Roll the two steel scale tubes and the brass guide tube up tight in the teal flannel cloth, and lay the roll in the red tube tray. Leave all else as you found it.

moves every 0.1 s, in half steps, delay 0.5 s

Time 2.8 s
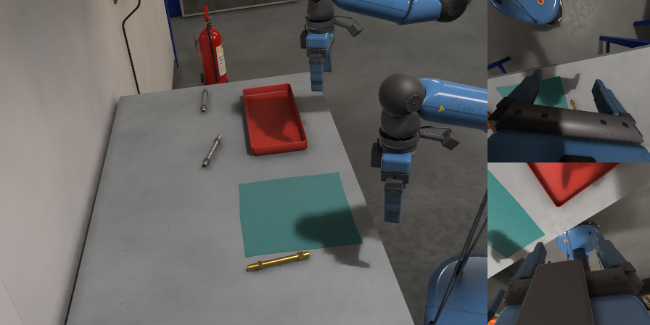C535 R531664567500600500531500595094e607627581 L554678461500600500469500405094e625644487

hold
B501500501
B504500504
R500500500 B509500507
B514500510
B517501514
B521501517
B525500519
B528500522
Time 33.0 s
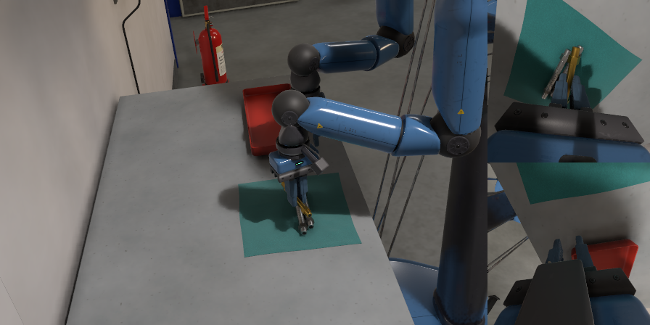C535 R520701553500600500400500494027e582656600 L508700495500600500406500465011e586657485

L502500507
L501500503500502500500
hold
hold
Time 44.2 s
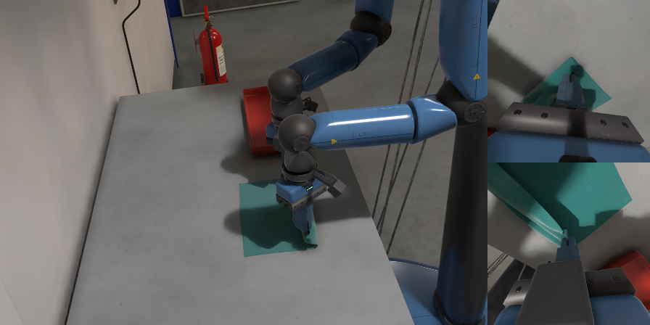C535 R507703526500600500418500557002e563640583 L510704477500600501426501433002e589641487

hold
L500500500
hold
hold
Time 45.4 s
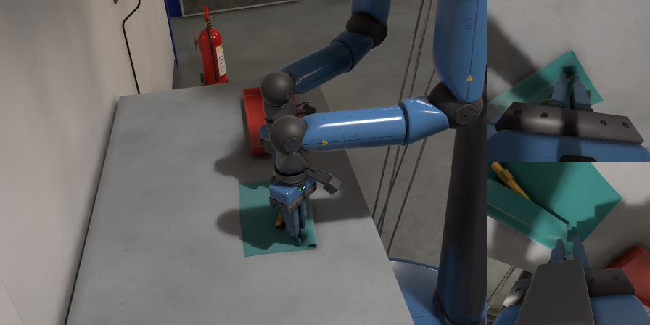C535 R500702526500600500425500566026e558639580 L503702477500600500434500425026e582641486

R480502504 L482502496
R497498501499500502505 L498498499499500502505
hold
L500498500
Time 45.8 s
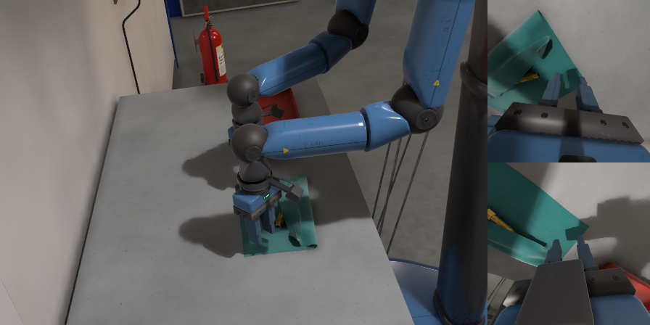C535 R483704527501600500425501566032e548636575 L486704473501600501434501425032e567640484

L498500499500500500497
hold
R500500500500500500497
hold
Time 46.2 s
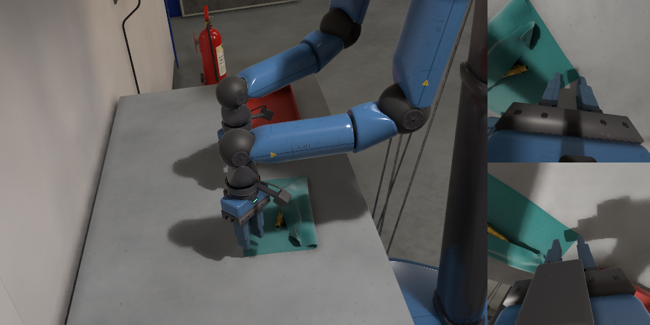C535 R479705528500600500425500566032e543634573 L482705473500600500434500425033e561639483

hold
R502498501500500500507
R500500500
hold
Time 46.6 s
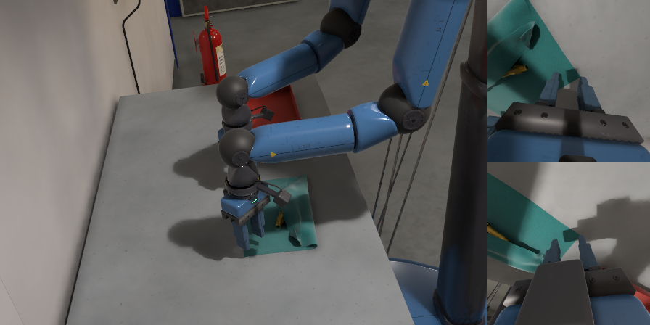C535 R478705528500600500425500566037e544634573 L482705472500600500434500425035e561639483

hold
hold
hold
L506496506500508500506
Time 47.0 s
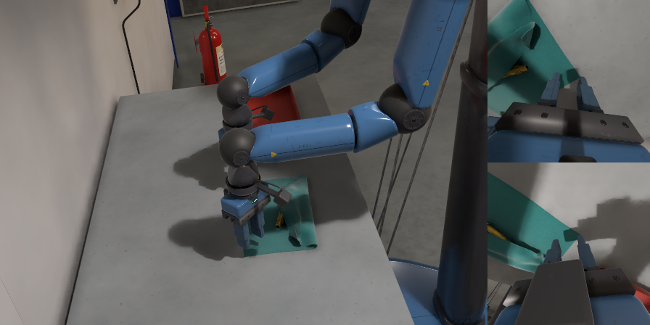C535 R479705528500600500425500566034e544634573 L482705473500600500434500425034e561639483

L512492515500516500520
L519488524500522500500
L526484528500530500528
L530486531500534500500
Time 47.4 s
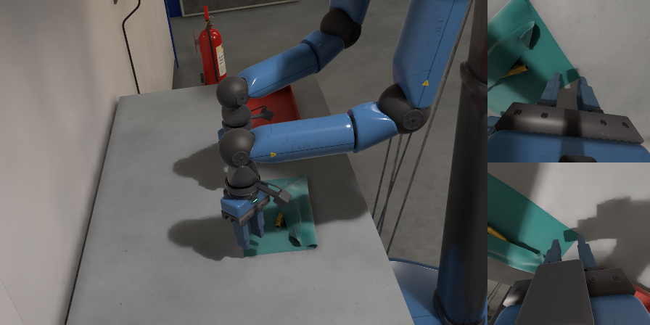C535 R478705528500600500425500566034e544634573 L482705473500600500434500425034e561639483

L531488532500534500509
L536492531500534500500
L537494529500536500508
L538498530500536500500
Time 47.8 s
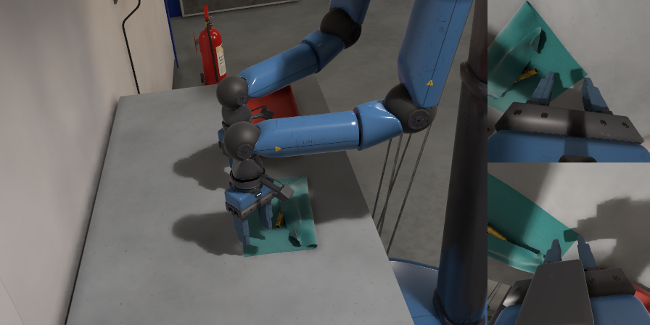C535 R478705528500600500425500566034e544634573 L486703477500600500422500438067e565640484

L543502529500534500507
L543504527501534498500
L538504526501532498503
L529502520500524500500
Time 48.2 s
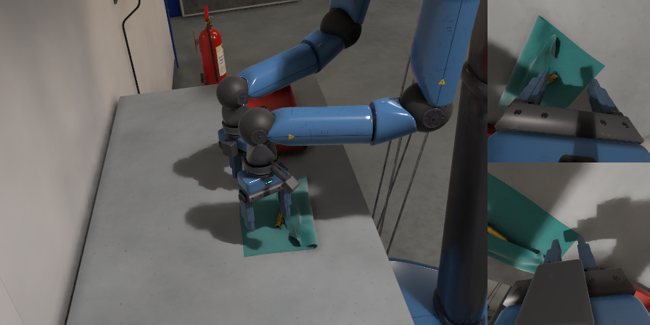C535 R479705528500600500425500566034e544634573 L494701484500600500408500461084e574641485

L521502513500516500500
L511502506
hold
L500500500502500501500
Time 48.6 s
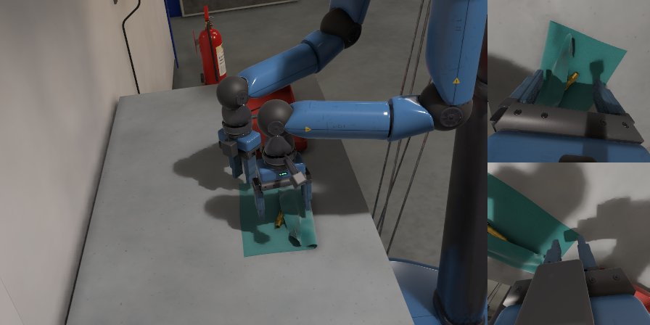C535 R479705528500600500425500566034e544634573 L502701490500600500401500484094e580641485

hold
hold
L499512502
L501526503
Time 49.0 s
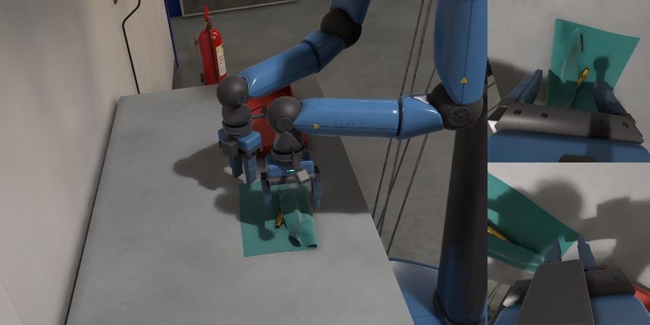C535 R479705528500600500425500566034e544634573 L506702492500600499400500494094e585641485

L502530501
L501528498
L500526500
L502522501500500500490
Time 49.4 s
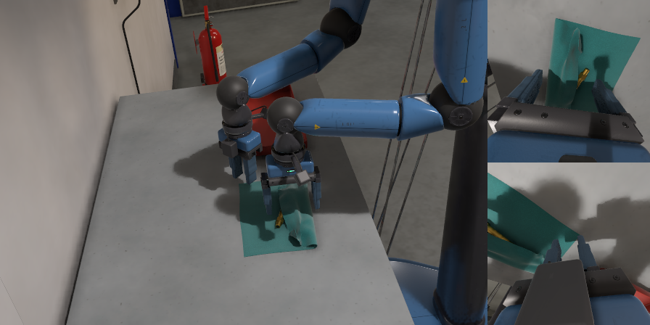C535 R479705528500600500425500566034e544634573 L505703492500600500400500494094e585641485

L504512501
L506502500500500500482
L506498500
L506498500500500500489
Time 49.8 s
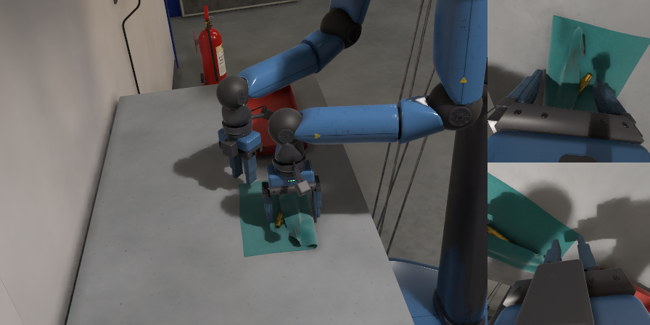C535 R479705528500600500425500566034e544634573 L506709492500600500400500494094e585641485

L506500500
L508500501500500500493
L508500501
L508500501500500500495
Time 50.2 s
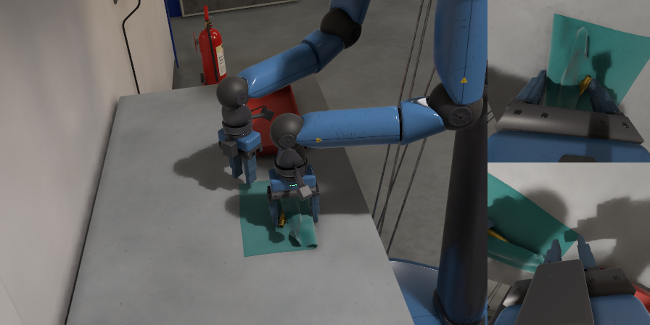C535 R479705528500600500425500566034e544634573 L507711492500600500400500494076e585641485

L506500500
L506500500
hold
L504498501
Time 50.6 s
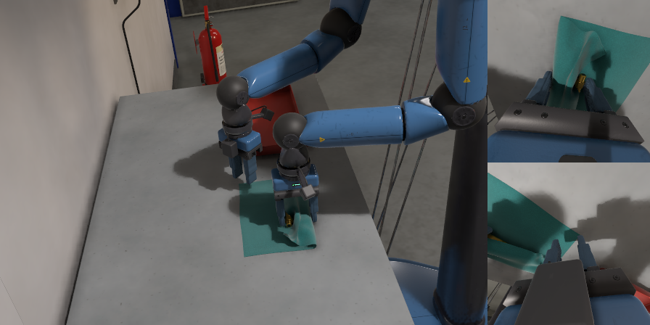C535 R479705528500600500425500566034e544634573 L508711492500600500400500494060e587641485

hold
hold
L500500500
hold
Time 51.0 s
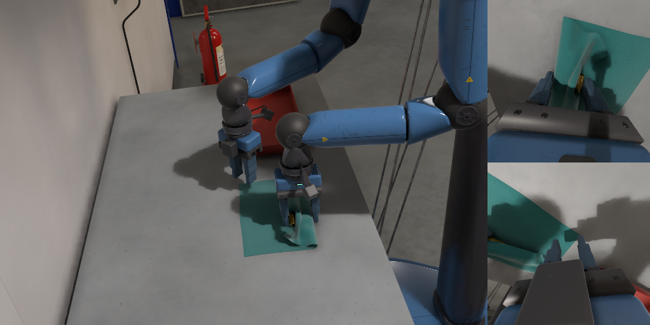C535 R479705528500600500425500566034e544634573 L509711492500600500400500494055e588641485

hold
L500500500500500500508
hold
hold
